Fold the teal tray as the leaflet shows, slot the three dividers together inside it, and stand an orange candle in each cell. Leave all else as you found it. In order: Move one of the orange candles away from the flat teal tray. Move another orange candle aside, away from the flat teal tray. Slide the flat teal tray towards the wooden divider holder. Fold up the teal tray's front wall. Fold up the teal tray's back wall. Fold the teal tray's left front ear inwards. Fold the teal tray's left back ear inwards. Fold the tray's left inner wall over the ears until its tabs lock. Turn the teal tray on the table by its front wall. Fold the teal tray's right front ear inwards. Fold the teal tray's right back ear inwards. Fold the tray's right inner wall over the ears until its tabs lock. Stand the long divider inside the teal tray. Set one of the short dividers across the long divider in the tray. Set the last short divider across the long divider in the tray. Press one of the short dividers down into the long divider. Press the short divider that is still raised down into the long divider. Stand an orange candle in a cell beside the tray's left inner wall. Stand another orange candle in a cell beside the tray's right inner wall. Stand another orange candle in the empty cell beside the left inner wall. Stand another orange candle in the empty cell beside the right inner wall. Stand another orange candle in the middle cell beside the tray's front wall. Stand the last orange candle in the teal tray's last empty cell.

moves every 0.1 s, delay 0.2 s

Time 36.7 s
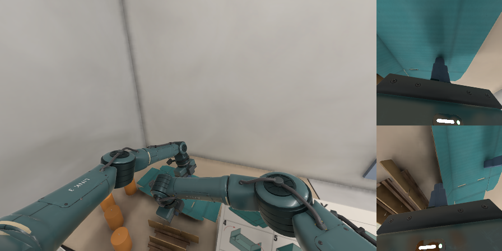C527 R486644334513596525542472586000e543564291 L503653369526594479564499577000e450573322 E516527

R514501527502500502500
R514509525501500501500
R511515521
R508518515
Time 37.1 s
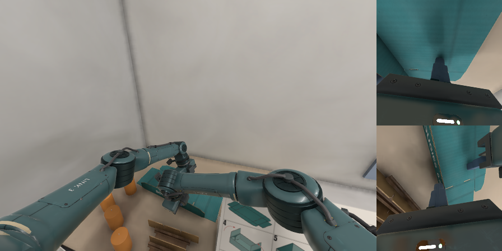C527 R491641343511594533544466583000e547563292 L503653369526594479564499577000e450573322 E516527

R504518509
R503517506
R501516503
R501514502
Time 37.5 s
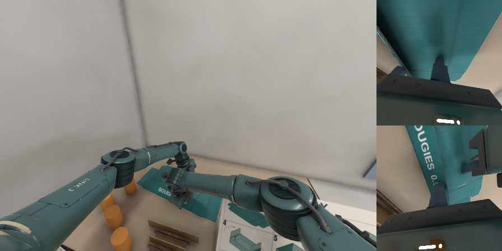C527 R494647350511594533544465583000e545567291 L503653369526594479564499577000e450573322 E516527

hold
hold
hold
hold
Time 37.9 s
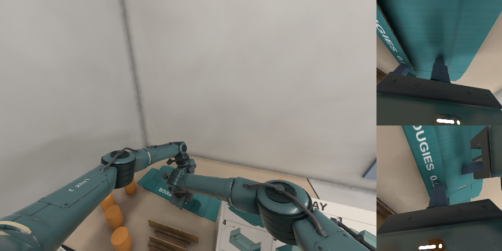C526 R495649351511593534544464582000e544569290 L503653369526594480564499577000e450573322 E516527

R499508499
R499506498
R497496495
R495484491 L497512496
